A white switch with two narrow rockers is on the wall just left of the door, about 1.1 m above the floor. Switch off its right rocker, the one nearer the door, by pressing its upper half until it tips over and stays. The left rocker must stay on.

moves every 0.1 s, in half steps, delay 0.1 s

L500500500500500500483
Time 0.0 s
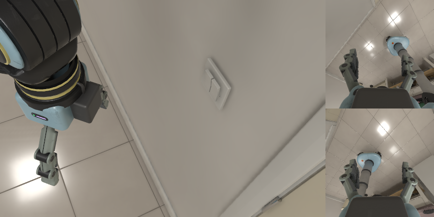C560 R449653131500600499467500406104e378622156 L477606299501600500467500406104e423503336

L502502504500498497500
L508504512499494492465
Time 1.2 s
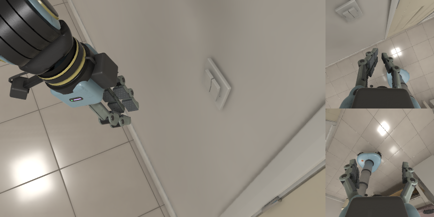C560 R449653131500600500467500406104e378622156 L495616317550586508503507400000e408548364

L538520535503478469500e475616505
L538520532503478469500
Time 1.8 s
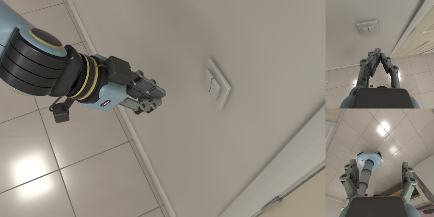C560 R449653131500600499467500406104e378622156 L507622327571567524528505404000e402579362

L531516529503478471500
L525514523504482477500
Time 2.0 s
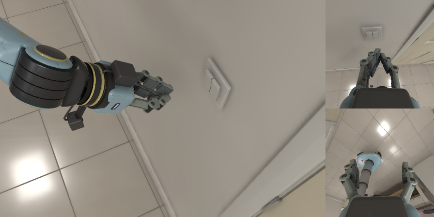C560 R449653131500600499467500406104e378622156 L511625331576557532538502408000e400595355

L517510517503488484500
L508506509502494491500
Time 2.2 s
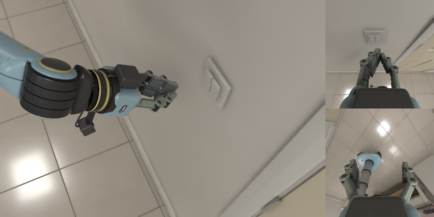C560 R449653131500600499467500406104e378622156 L513626333577552536542500409000e399601351

L503502503501496496500
hold
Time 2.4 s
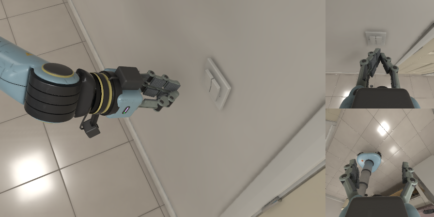C560 R449653131500600499467500406104e378622156 L514626333578550537543500410000e399601351

hold
L502500501
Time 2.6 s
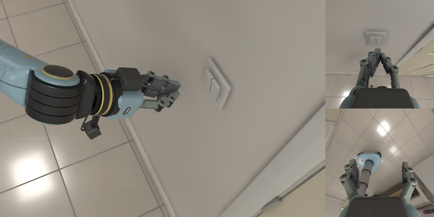C560 R449653131500600499467500406104e378622156 L514626333578550538544500410000e399603350

L513510506
L527524512
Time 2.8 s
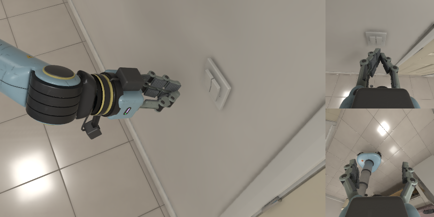C560 R449653131500600499467500406104e378622156 L515627334578550538544500410000e400604348

L543540518
L551548520
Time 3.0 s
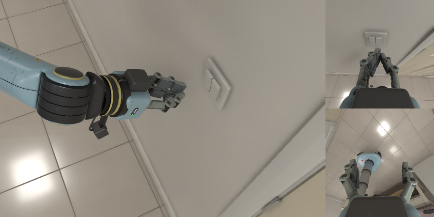C560 R449653131500600499467500406104e378622156 L519631336578550538544500410000e401607344

L553548518
L548540517
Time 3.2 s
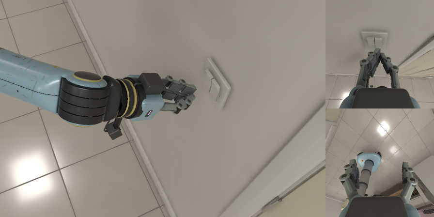C560 R449653131500600499467499406104e378622156 L525637338578550538544500410000e404611339

L540526515
L531512513
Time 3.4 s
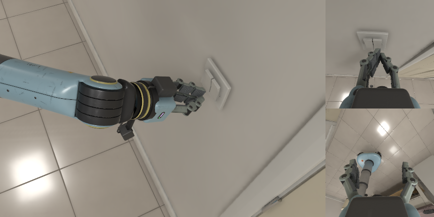C560 R449653131500600499467499406104e378622156 L530640340578550538544500410000e407613335

L525502511
L521500510
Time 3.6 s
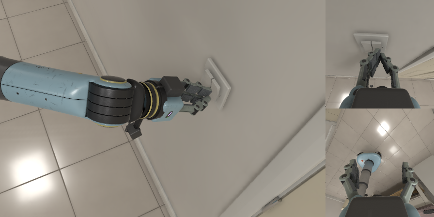C560 R449653131500600499467500406104e378622156 L533640341578550538544500410000e410613333

L515500507
L512500507
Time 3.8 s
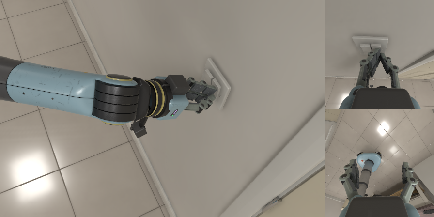C560 R449653131500600499467500406104e378622156 L535640342578550538544500410000e411613332

L513498506
L515498507
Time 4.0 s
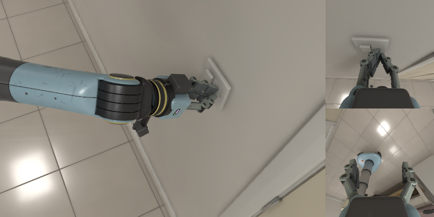C560 R449653131500600499467500406104e378622156 L535640342577550538544500410000e412612331

hold
hold
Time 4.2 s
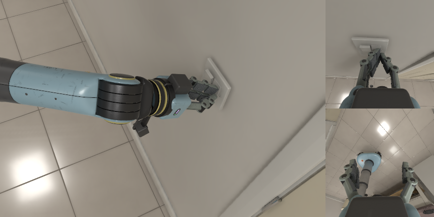C560 R448653130500600500467500406104e378622156 L535640342577550538544500410000e412613331

hold
L514498509
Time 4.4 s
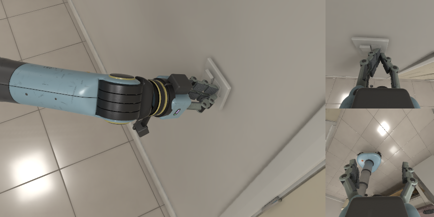C560 R449653130500600500467500406104e378622156 L535640342577550538544500410000e412613331

L510498506
L496498499
L478496489
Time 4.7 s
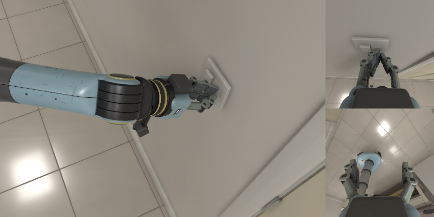C560 R449653131500600499467500406104e378622156 L535640342578550538544500410000e411613332

L456492481
L441484474500502500526
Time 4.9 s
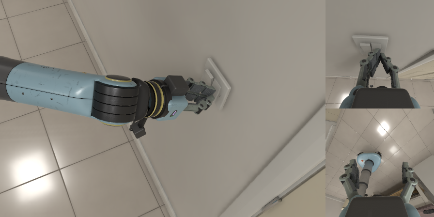C560 R450653131500600499467499406104e378622156 L532640341578550538544500410000e410613333

L434474470
L434468470500500500540
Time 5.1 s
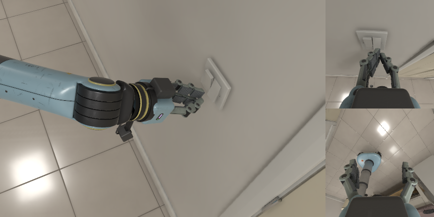C560 R449653131500600500467500406104e378622156 L526638338578550538544500410004e405612337

R502500501 L441466471500500500540
L448468475500500500540
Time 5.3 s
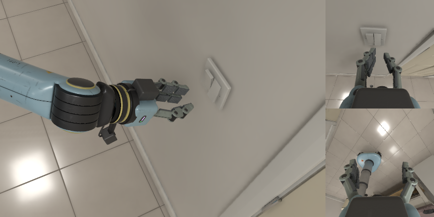C560 R449653131500600499467500406104e378622156 L517634334578550538543500410037e399609343

L457472480500500500540
L466478484500500500540
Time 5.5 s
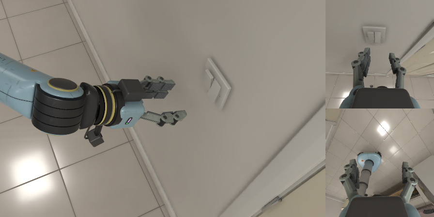C560 R449653131500600499467500406104e378622156 L513631332578550538543500410058e398608345

L478486489500500500539
L487492494
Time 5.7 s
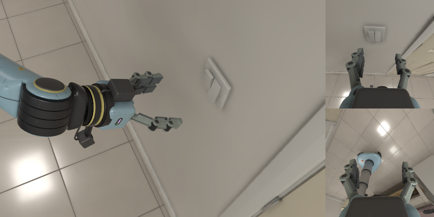C560 R449653131500600499467500406104e378622156 L510629330578550538543500410086e397606348

hold
hold
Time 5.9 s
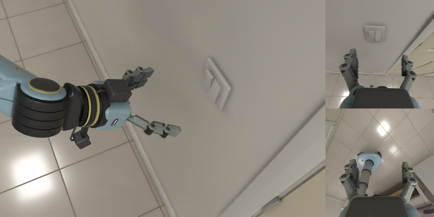C560 R449653131500600499467500406104e378622156 L509629330578550538543500410104e396605349

hold
hold
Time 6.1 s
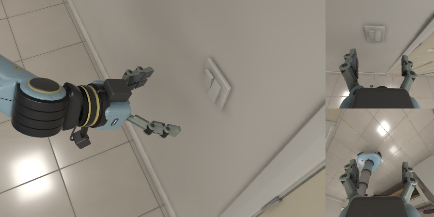C560 R449653131500600499467500406104e378622156 L509629330578550538543500410104e396605349

hold
hold
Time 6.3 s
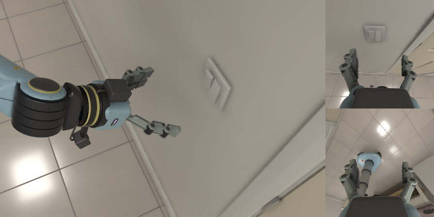C560 R449653131500600499467500406104e378622156 L509629330578550538543500410104e396605349

hold
hold
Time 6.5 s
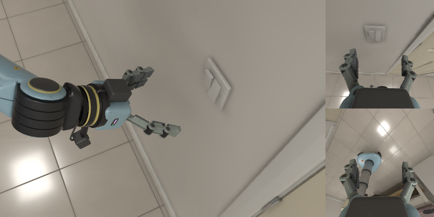C560 R449653131500600499467500406104e378622156 L509629330578550538543500410104e396605349

hold
hold
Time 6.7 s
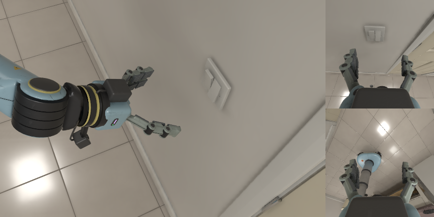C560 R449653131500600499467500406104e378622156 L509629330578550538543500410104e396605349

done
